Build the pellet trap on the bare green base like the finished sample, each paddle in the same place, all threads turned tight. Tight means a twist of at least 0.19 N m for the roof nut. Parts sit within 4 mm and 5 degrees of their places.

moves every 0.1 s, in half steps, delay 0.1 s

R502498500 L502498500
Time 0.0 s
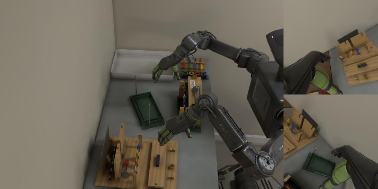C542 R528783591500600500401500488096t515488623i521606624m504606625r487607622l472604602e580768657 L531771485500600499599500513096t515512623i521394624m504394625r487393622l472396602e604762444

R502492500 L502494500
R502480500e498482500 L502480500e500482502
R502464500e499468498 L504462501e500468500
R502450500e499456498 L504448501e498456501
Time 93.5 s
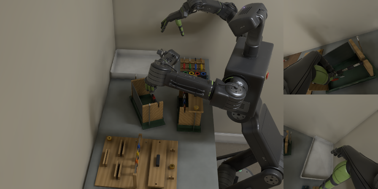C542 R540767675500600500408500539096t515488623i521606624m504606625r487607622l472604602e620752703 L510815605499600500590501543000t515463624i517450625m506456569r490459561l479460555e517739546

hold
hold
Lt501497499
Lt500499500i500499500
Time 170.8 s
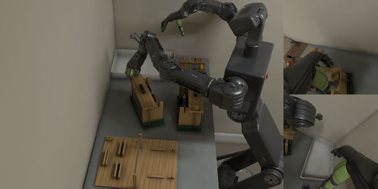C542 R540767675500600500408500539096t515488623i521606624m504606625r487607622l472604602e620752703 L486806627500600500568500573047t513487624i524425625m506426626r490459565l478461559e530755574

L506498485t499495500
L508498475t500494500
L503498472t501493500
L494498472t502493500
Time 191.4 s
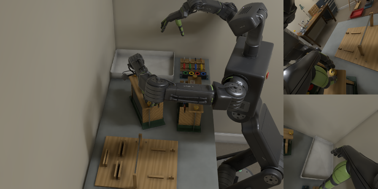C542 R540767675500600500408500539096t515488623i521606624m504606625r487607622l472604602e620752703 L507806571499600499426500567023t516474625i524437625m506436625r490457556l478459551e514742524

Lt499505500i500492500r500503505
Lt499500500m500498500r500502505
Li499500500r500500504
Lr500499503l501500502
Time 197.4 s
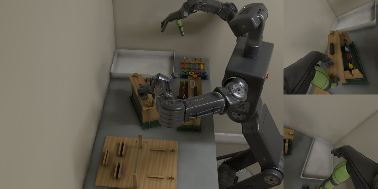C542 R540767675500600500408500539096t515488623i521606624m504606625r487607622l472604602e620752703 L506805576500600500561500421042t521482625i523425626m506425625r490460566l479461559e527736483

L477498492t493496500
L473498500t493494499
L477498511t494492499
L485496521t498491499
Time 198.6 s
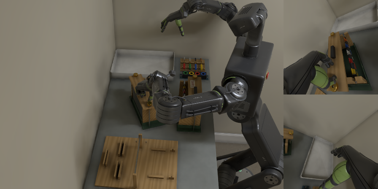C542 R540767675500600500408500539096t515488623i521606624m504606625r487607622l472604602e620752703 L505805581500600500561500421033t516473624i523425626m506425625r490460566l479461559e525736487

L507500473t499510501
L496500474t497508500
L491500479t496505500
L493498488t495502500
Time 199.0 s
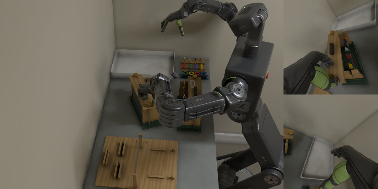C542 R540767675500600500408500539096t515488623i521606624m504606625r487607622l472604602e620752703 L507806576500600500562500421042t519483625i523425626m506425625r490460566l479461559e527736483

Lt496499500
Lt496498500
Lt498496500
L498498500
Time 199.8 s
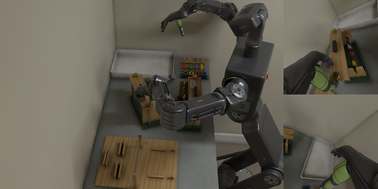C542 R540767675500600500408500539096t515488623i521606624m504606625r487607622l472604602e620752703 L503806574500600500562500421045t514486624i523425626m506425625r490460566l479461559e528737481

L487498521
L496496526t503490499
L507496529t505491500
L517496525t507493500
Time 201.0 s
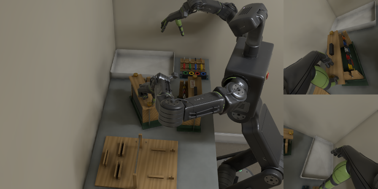C542 R540767675500600500408500539096t515488623i521606624m504606625r487607622l472604602e620752703 L507806577500600500562500421038t520479624i523425626m506425625r490460566l479461559e526736484

L479498483t493504500
L476498490t492500500
L473498502t493497500
L479498511t496495500
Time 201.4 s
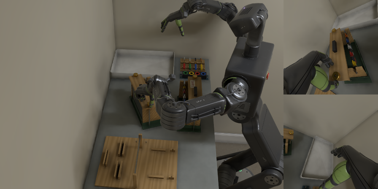C542 R540767675500600500408500539096t515488623i521606624m504606625r487607622l472604602e619752703 L503806574500600500562500421046t513487625i523425626m506425625r490460566l479461559e528737481

L487498519t500494500
L496498524
L508498525t504495500
L516498520t506496500
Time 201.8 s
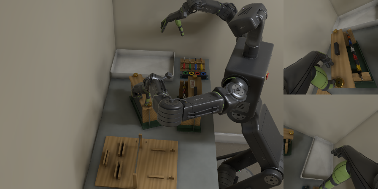C542 R539767675500600500408500539096t515488623i521606624m504606625r487607622l472604602e619752703 L500806578500600500561500421041t508481624i523425626m506425625r490460566l479461559e526736485

L525498514t508497500e494490515
L531498508t511499500
L533498498t511504501
L528500486t508508501
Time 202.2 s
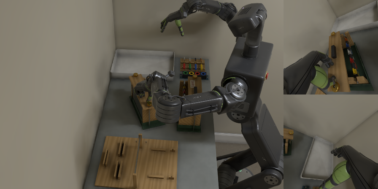C542 R539767675500600500408500539096t515488623i521606624m504606625r487607622l472604602e620752703 L503806581500600500561500421032t514472623i523425626m506425625r490460566l479461559e524735488

L518500476t505509501
L505500472t501506501
L496500474t496502500
L488498481t494501500
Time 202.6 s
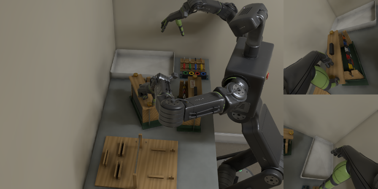C542 R540767675500600500408500539096t515488623i521606624m504606625r487607622l472604602e620752703 L507806576500600500562500421041t521482624i523425626m506425625r490460566l479461559e527736484

L481498485t493499500
L477498492t493497500
L475498502t493495500
L478498513t495492499
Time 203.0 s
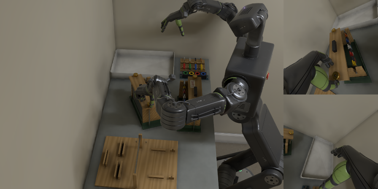C542 R540767675500600500408500539096t515488623i521606624m504606625r487607622l472604602e619752703 L503806574500600500562500421046t515487625i523425626m506425625r490460566l479461559e528737481

L485496521t498491499
L496496526t502492499
L508496527t504493500
L518498521t506496500
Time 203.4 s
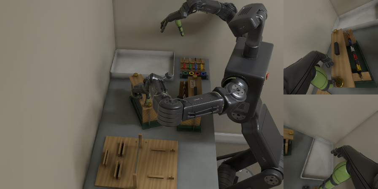C542 R539767675500600500408500539096t515488623i521606624m504606625r487607622l472604602e619752703 L500806578500600500561500421039t508479624i523425626m506425625r490460566l479461559e526736485

L525498514t507498501
L530498505t508502501e498492508
L530500495t507506501
L524500485t505508501
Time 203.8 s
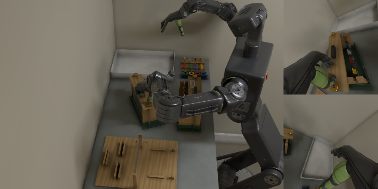C542 R540767675500600500408500539096t515488623i521606624m504606625r487607622l472604602e620752703 L504805581500600500561500421032t515472623i523425626m506425625r490460566l479461559e524735488

L516500477t502509501
L506500475t500508501
L496500474t498508501
L487498478t496505500
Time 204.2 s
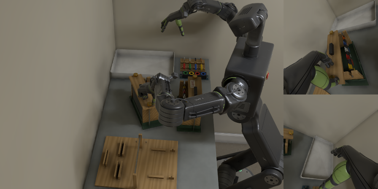C542 R540767675500600500408500539096t515488623i521606624m504606625r487607622l472604602e620752703 L507806577500600500562500421041t520481625i523425626m506425625r490460566l479461559e526736484

L481498485t495502500
L479498493t494499499
L479498503t495496499
L481498512t497494499
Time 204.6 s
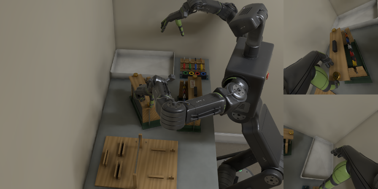C542 R540767675500600500408500539096t515488623i521606624m504606625r487607622l472604602e619752703 L502806574500600500562500421047t515488625i523425626m506425625r490460566l479461559e528736481

L487498519t499492500
L496498524t501492500
L508498527t503491500
L519496525t506492500
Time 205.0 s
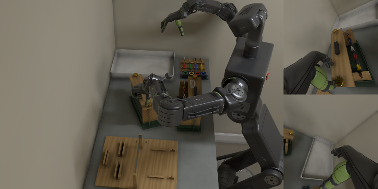C542 R539767675500600500408500539096t515488623i521606624m504606625r487607622l472604602e619752703 L499806577500600500561500421043t508484624i523425626m506425625r490460566l479461559e526736485

L526496519t509494500
L533498508t510498501e498490510
L532500495t509503501e502494499
L527500484t506506501
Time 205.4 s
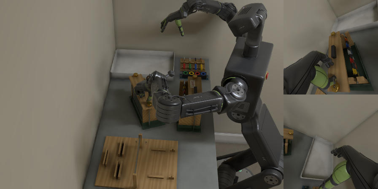C542 R540767675500600500408500539096t515488623i521606624m504606625r487607622l472604602e620752703 L504806581500600500561500421032t516473623i523425626m506425625r490460566l479461559e524735488

L518500478t502507501
L506500475t500506501
L495500476t498506500
L492500482t496504500
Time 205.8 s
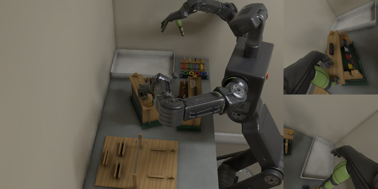C542 R540767675500600500408500539096t515488623i521606624m504606625r487607622l472604602e620752703 L507806576500600500562500421039t521479625i523425626m506425625r490460566l479461559e526735484

L495498488t494502500
Lt493500500
Lt494498500
L500498500
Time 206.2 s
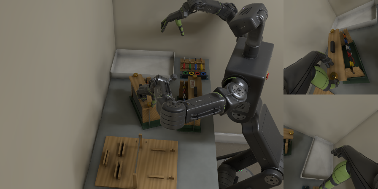C542 R540767675500600500408500539096t515488623i521606624m504606625r487607622l472604602e619752703 L506806574500600500562500421044t517485625i523425626m506425625r490460566l479461559e528736482

L496498499t496496499
L489498495t497495499
L481498495t497494499
L477496503t497493499
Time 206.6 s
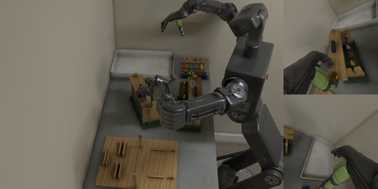C542 R540767675500600500408500539096t515488623i521606624m504606625r487607622l472604602e619752703 L504806574500600500562500421045t515486625i523425626m506425625r490460566l479461559e528736482

L479496511t498491499
L485498521t500491499
L496498526t503492500
L508498527t504495500
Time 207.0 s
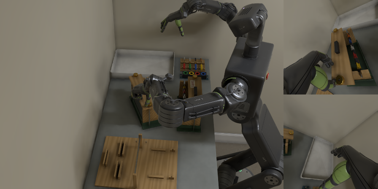C542 R539767675500600500408500539096t515488623i521606624m504606625r487607622l472604602e619752703 L499806576500600500562500421038t510479624i523425626m506425625r490460566l479461559e526736484

L518498521t505498500
L526498512t506501501
L528498503t505504501
L527500492t504506501e502496499
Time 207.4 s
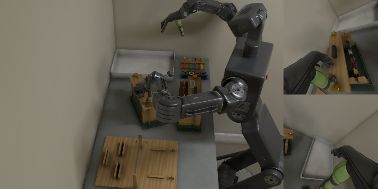C542 R540767675500600500408500539096t515488623i521606624m504606625r487607622l472604602e620752703 L503806581500600500561500421033t515473623i523425626m506425625r490460566l479461559e524735488

L522500485t502508501
L513500479t500509501
L506500475t498508501
L496500472t497508501
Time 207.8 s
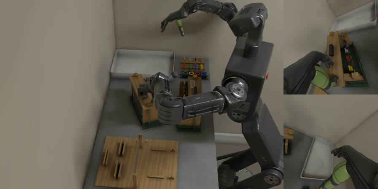C542 R540767675500600500408500539096t515488623i521606624m504606625r487607622l472604602e620752703 L507806578500600500561500421038t520478624i523425626m506425625r490460566l479461559e526735486

L491498477t495505500
L493498488t495502500
Lt496499499
Lt497498500
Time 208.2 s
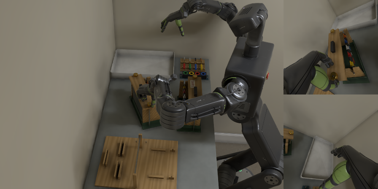C542 R540767675500600500408500539096t515488623i521606624m504606625r487607622l472604602e620752703 L505806574500600500562500421045t516486625i523425626m506425625r490460566l479461559e528736482

Lt497496499
L503498497t499499500i500505500m500505500
L509498488t500498500
L512498482t501497500i500501500m501500500
L514498485t501490499i500502499m500502499r500500499l500500499
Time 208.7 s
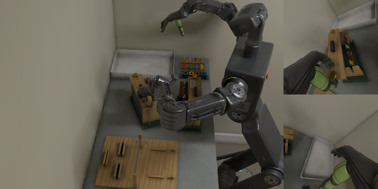C542 R540767675500600500408500539096t515488623i521606624m504606625r487607622l472604602e620752703 L506806573500600500562500421040t514485625i523429626m506430625r490460566l479461559e528736481

L511498490t501497500i500501500m500501500l501500500
Lt500495500
Lt500497500i500501500m500501500l500500501
Lt501490498i500505499m500504499r500499498l500500499
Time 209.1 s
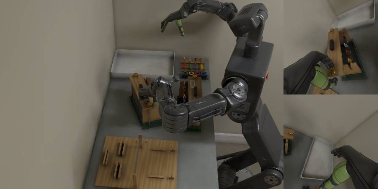C542 R540767675500600500408500539096t515488623i521606624m504606625r487607622l472604602e620752703 L508806572500600500562500421033t515479624i523430625m506430625r490460566l479461559e530737479

Lt500499500i500501500m500501500r500500501l500500501
L502498499t500500501i500501500m500501500r500500501
Lt499499501i500503501m500504501l500500501
Lt500496500
Lt500494500i500505500m500504500
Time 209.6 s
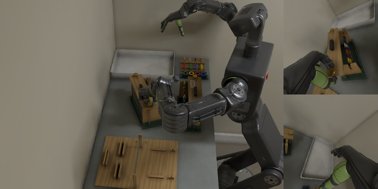C542 R540767675500600500408500539096t515488623i521606624m504606625r487607622l472604602e620752703 L508806572500600500562500421027t515475625i523433625m506433625r490460566l479461560e530737479

Lt500495500i500506500m500500499
Lt500498500i500504500
Lt500495498i500503499m500504499r500500499l500500499
Lt501489496i499506497m500507498r500500497l500500497
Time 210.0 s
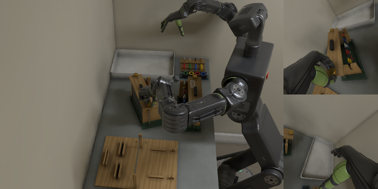C542 R540767675500600500408500539096t515488623i521606624m504606625r487607622l472604602e620752703 L508806572500600500562500421019t515470624i524437626m506436625r490460566l479461559e530737478

L500500498t501490497i499505498l501500497
Lt501489497i499506498r500500497
L498500500500510500500r500500497l501499497
L498500500498532500500e501510494
L500500498498554500500t501488497r500500497
L502500499500564500500t500486496i499507498m500506498r500500497l500500498
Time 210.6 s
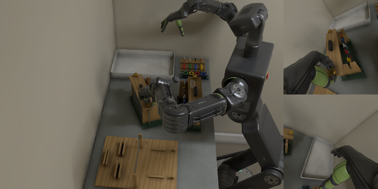C542 R540767675500600500408500539096t515488623i521606624m504606625r487607622l472604602e620752703 L508806572500600499553499415018t516470624i524438625m506437625r491460561l479460555e530738478

L502500500500566500500t500485495l500500498e496516499
L502500500500566500500t500484495i499508498m500507498r500499497l500500498e488538507
L502498500502574500500l500499498e482552516
L502498499502582500500e478556523
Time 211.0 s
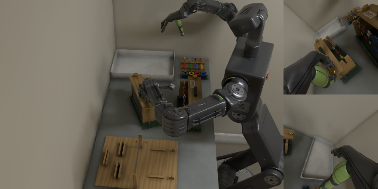C542 R540767675500600500408500539096t515488623i521606624m504606625r487607622l472604602e620752703 L507806572500600499508499400017t516470624i524438625m507438625r491460558l479460553e529742478

L504498499502592500500r499499499
L504498499500602500500
L504498499500610500500
L504498499500612500500r500498499l500499499
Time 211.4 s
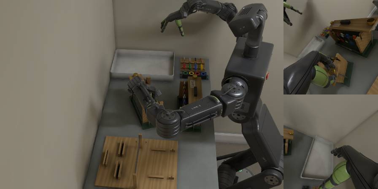C542 R540767675500600500408500539096t515488623i521606624m504606625r487607622l472604602e619752703 L507806571499600500445500416017t516470624i524439625m507437625r490459557l479459552e523751486

L504498499500612500500e462502598
L504498499500614502500e472486598
L504498499500614502500
L504498499498614501500e487478589
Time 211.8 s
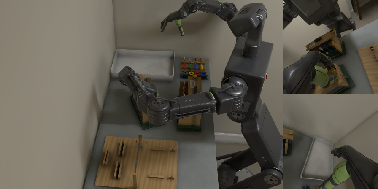C542 R539767675500600500408500539096t515488623i521606624m504606625r487607622l472604602e620752703 L507807571500600501401500484017t516470624i524439625m507438625r490457556l478458551e515752506

L504498499498606501500e492456583
L502498499500586502500e499446562
L502498499500560502500e502458542
L502498499500530502500
